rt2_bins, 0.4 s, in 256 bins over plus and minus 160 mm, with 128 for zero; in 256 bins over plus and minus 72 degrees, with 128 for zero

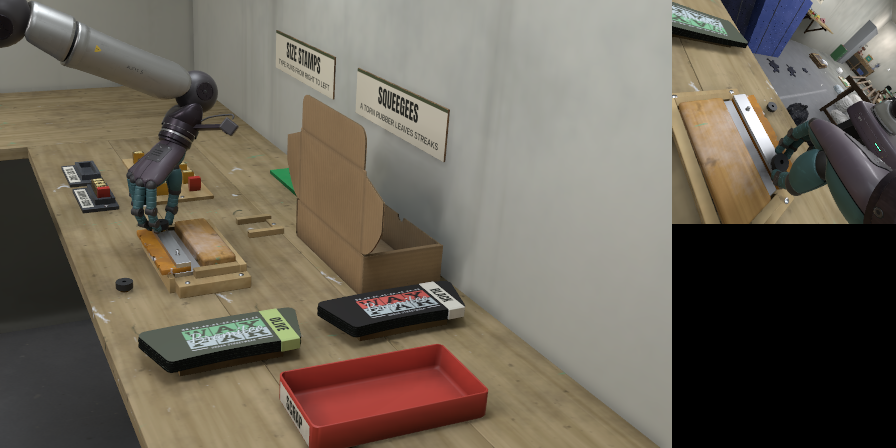R 584 38 65, 0 1 -100, -66 -75 0, 22, tips 15 27 125, 24 64 126, 6 65 125, -10 40 66, -21 39 60. Base. Camera 684 -1385 631, 14 92 -37, 99 -13 4

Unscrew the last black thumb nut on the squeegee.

0 128 128 128 128 128 193 241 129 136 125 128 123 127 128 126 127 128 128 126 128 128 127 128 128 128
